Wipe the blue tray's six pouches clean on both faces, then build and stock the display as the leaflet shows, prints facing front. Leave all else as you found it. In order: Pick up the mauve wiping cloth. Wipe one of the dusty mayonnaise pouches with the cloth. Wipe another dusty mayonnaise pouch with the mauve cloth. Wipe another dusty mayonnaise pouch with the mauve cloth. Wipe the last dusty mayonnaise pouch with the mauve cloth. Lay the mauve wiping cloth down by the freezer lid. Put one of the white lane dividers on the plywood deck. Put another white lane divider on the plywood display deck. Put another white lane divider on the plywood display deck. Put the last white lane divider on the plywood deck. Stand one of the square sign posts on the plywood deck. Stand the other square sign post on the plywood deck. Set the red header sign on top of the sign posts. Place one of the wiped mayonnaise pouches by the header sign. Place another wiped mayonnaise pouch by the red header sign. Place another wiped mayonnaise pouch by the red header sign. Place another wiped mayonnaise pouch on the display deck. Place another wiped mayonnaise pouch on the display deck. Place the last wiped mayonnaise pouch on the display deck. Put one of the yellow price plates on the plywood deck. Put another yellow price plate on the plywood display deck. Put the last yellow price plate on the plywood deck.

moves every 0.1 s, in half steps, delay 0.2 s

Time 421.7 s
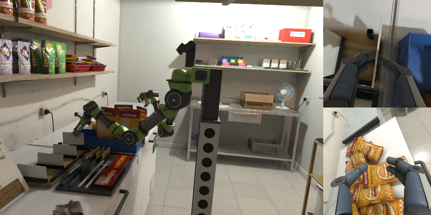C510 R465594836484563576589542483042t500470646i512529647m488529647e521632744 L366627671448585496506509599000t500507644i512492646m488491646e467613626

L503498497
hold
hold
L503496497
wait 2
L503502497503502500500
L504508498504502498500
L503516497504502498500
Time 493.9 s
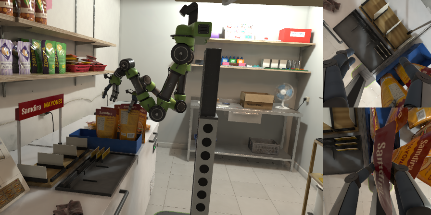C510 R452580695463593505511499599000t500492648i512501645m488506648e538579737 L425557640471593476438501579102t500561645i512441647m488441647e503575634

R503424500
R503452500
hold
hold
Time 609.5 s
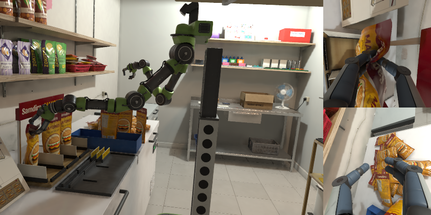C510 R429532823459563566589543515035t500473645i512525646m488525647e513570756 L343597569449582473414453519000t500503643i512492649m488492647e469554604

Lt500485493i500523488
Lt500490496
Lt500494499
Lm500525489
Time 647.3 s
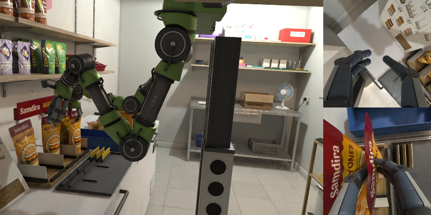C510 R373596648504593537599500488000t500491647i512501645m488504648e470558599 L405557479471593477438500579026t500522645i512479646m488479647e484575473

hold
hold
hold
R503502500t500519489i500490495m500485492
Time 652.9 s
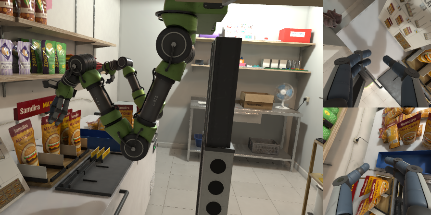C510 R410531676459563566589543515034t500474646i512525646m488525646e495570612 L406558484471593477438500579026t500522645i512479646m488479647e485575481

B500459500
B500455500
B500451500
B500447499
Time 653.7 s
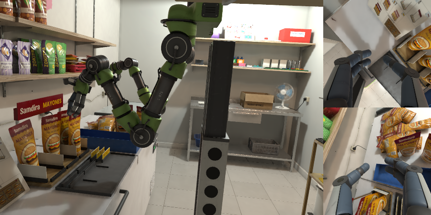C510 R415531716459563566589543515034t500474646i512525646m488525646e500570653 L411557524471593477438500579026t500522645i512479646m488479647e490575522

B500434500
B500433500
R504498498 B500433499
B500434499
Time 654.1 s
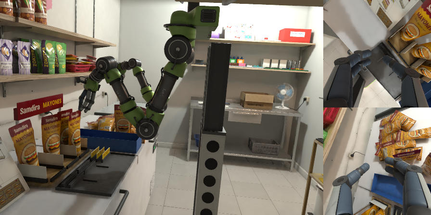C510 R419532749459563566589543515034t500474646i512525646m488525646e503570682 L415557556471593477438500579026t500522645i512479646m488479647e494575551

B500435500
B500436500
B500438500
B500441499
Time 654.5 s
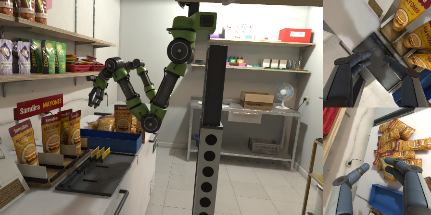C510 R423532774459563566589543515034t500474646i512525646m488525646e507570710 L418557581471593477438500579026t500522645i512479646m488479647e497575579

B500444500
B500447500
B501451500
B500456499
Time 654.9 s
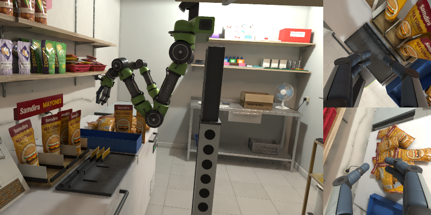C510 R426532800459563566589543515034t500474646i512525646m488525646e510570735 L421557607470593477438500579026t500522645i512479646m488479647e500575604

B500462500
B500467500
B500472500
B500478500
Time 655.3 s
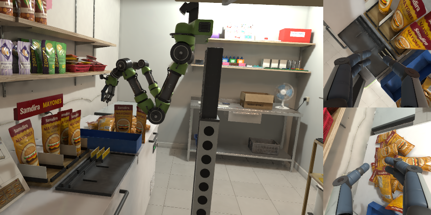C510 R428532818459563566589543514034t500474646i512525646m488525646e512570752 L423557626470593477439500579026t500522645i512479646m488479647e502575621

B500484500
B500490500
hold
hold
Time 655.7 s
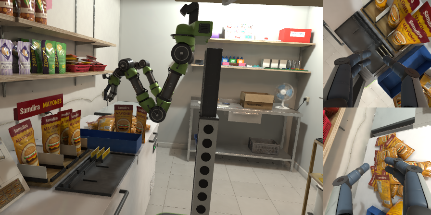C510 R429532827459563566589543514034t500474646i512525646m488525646e513570759 L424557635470593477439500579026t500522645i512479646m488479647e503575628

hold
L497504526500512500500t500509500i500492500m500492500
L493506562498524499500t500514500i500486500m500486500
L490512600496540499500
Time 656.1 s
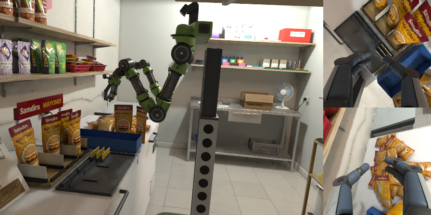C510 R429532826459563566589543515034t500474646i512525646m488525646e513570759 L424557634470593477439500579026t500522645i512479646m488479647e503575628

L490514622496548499500
L495518635497554497500i500497500
L500518638498554499500m500499500
L509518637498554499500
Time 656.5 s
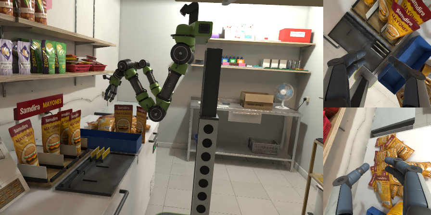C510 R429532827459563566589543514034t500474646i512525646m488525646e513570759 L422559650467593482457503590053t500535645i512466646m488465647e502574633

L515518636498554499500
L523516636498554499500
L529516635500552500500
L537516634501552498500
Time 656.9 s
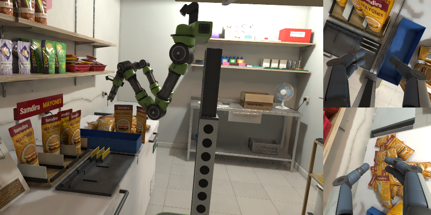C510 R429532827459563566589543515034t500474646i512525646m488525646e513570759 L423563674464593491487505599053t500536645i512465646m488465647e501573640

L545516631501550498500
L552516629503550500500
L559516626503550500500
L564516623503550500500
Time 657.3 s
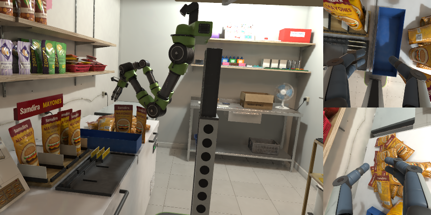C510 R429532827459563566589543514034t500474646i512525646m488525646e513570759 L429566697463593501517505598053t500536645i512465646m488465647e501572646

L571514618504548498500
L576514615504548498500
L582514611504546498500
L587514608504546498500
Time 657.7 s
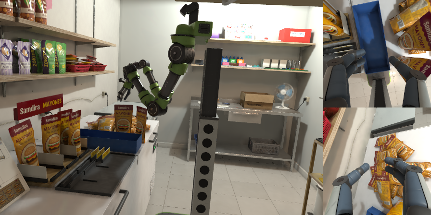C510 R429532827459563566589543514034t500474646i512525646m488525646e513570759 L440568718465593512544504590053t500536645i512465646m488465647e502570652

L594514603504546498500
L598514599504544498500
L598512591504542498500
L585510576505536497500
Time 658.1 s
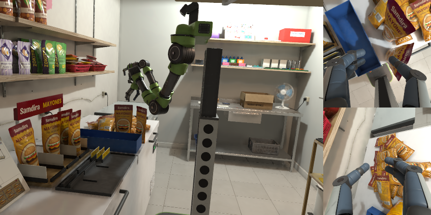C510 R429532827459563566589543514034t500474646i512525646m488525646e513570759 L454571737471593522566503575053t500536645i512465646m488465647e505569658

L568508556504528498500
L543504533504518498500
hold
hold
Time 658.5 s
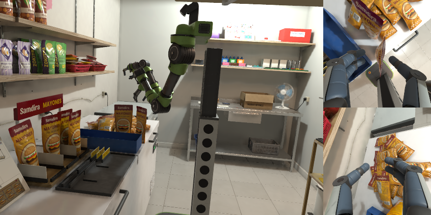C510 R429532827459563566589543514034t500474646i512525646m488525646e513570759 L468573750477593529579501561053t500536645i512465646m488465647e508568662

hold
hold
hold
hold
hold
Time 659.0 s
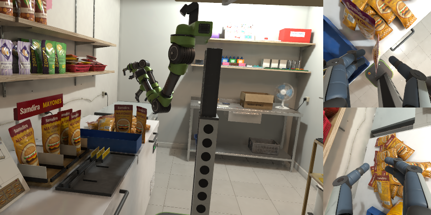C510 R429532827459563566589543514034t500474646i512525646m488525646e513570759 L469573751478593531581500559053t500536645i512465646m488465647e508568663

L501500496
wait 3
L503522497t500496500i500504500m500504500
L503546497500498500500t500495500i500505500m500505500
L504574495t500495500m500505500
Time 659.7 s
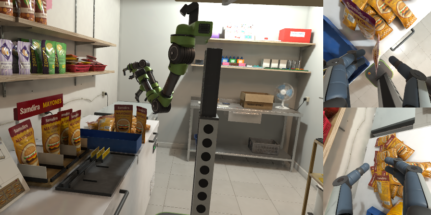C510 R429532827459563566589543515034t500474646i512525646m488525646e513570759 L469573751478592531581500559053t500536645i512465646m488465647e508568662

L504588495499498502500t500495500i500505500m500505500
L504590495499498502500t500495500i500505500m500505500
L504584495t500495500i500505500m500506500
L504572495500498500500t500495500i500505500m500505500
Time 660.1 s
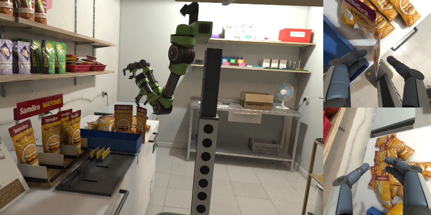C510 R429532827459563566589543514034t500474646i512525646m488525646e513570759 L469585751478593530580500560042t500530645i512471646m488471647e511571657

L503562497t500498500i500501500m500502500
L503554497t500492498i500506499m500506498
L503548497t500498500i500501500m500502500
L503532497t500495499i500504499m500505499
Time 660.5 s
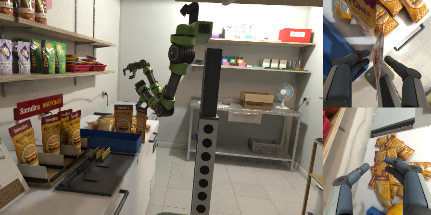C510 R429532827459563566589543515034t500474646i512525646m488525646e513570759 L469598750477593529580500560032t500525645i512475646m488476647e513573654

Lt500503501i500500501m500499501
hold
Lt500498501i500502501m500503501
Li500505500m500505500
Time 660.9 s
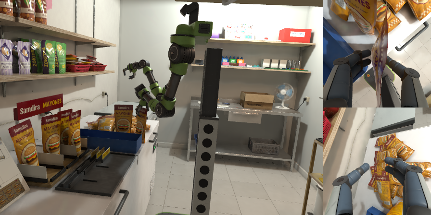C510 R429532827459563566589543515034t500474646i512525646m488525646e513570759 L469603750477593530580500560026t500522645i512478646m488479646e514573653

Lt500495500i500506500
Lt500495500i500506500m500506500
Lt500495500i500505500m500505500
Lt500495500i500506500m500505500
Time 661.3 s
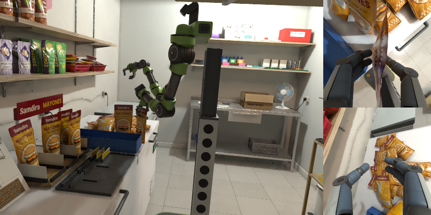C510 R429532827459563566589543515034t500474646i512525646m488525646e513570759 L469603750477593530580500560020t500519646i512482647m488482647e514573653

Lt500495500i500506500m500506500
Lt500495500i500506500m500506500
Lt500494500i500506500m500506500
Lt500494499i500506499m500507499
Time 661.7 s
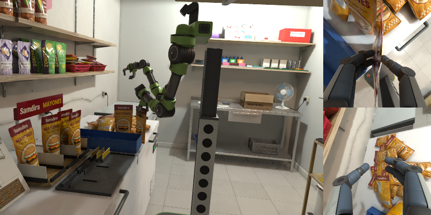C510 R429532827459563566589543515034t500474646i512525646m488525646e513570759 L469603750477593530580500560008t500514646i512488647m488488647e514573653

Lt500493499i500507499m500507499
Lt500493499i500507499m500508499
Lt500498499m500508499
Lt500497499i500503499m500504499
Lt500488495i500509496m500510495
